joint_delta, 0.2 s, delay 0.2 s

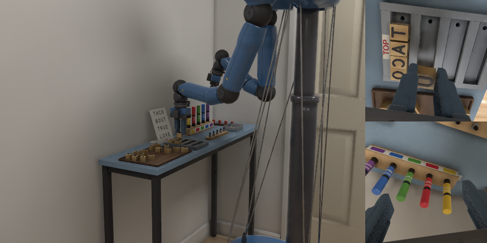R joints 26 -9 138 0 -110 -35, 372 -358 224, 29 -14 -95, -13 97 -19, 94. L joints -35 19 77 0 -96 104, 468 -56 73, 0 0 -100, -94 35 0, 25. Torso joints 765. Base. Camera -67 2035 531, 24 -95 -18, -97 -24 0

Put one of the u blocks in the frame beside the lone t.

L494503480500517545475 B500500500
